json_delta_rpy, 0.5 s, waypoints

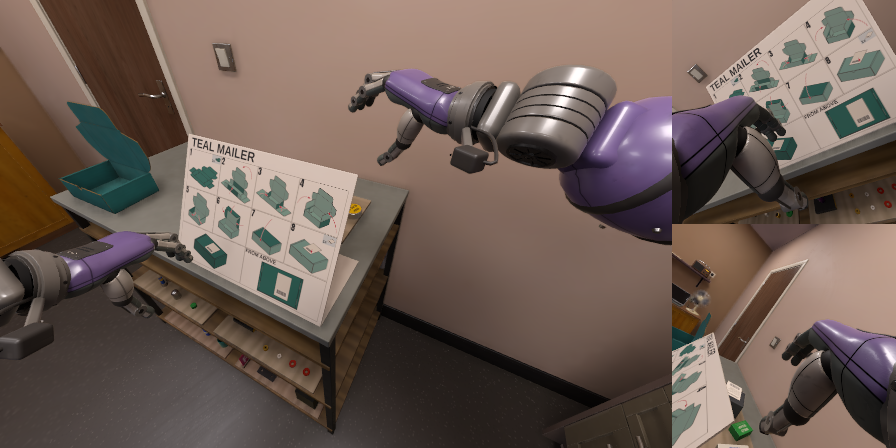R 541 -171 1172, 64 30 -71, 64 30 71, 79, tips 15 0 124, 21 93 126, 4 94 125, -13 94 122. L 478 184 984, 23 -13 -96, -83 49 -26, 79, tips 15 0 124, 21 -94 125, 4 -94 125, -12 -95 122. Base. Head -14 40. Camera 172 -21 1311, 74 -19 -64, -25 -97 0

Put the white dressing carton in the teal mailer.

{"right": {"position": {"x": 0.1, "y": -0.5, "z": -0.1}, "rotation": {"roll": 0.1, "pitch": 0.0, "yaw": 0.0}, "thumb": {"thumb_x": 0.1, "thumb_y": -0.1, "thumb_z": 0.0}, "index": {"index_x": 0.0, "index_y": 0.2, "index_z": 0.0}, "middle": {"middle_x": 0.1, "middle_y": -0.5, "middle_z": 0.4}, "ring": {"ring_x": 0.0, "ring_y": 0.2, "ring_z": 0.0}}, "left": {"position": {"x": 0.1, "y": -0.4, "z": 0.0}, "rotation": {"roll": 0.1, "pitch": 0.0, "yaw": 0.0}, "thumb": {"thumb_x": 0.1, "thumb_y": -0.1, "thumb_z": 0.0}, "index": {"index_x": -0.1, "index_y": 0.6, "index_z": -0.1}, "middle": {"middle_x": 0.0, "middle_y": -0.2, "middle_z": 0.0}, "ring": {"ring_x": 0.0, "ring_y": -0.2, "ring_z": 0.0}}, "base": {"forward": 17.1, "left": -78.6, "turn_left": 12.3}}
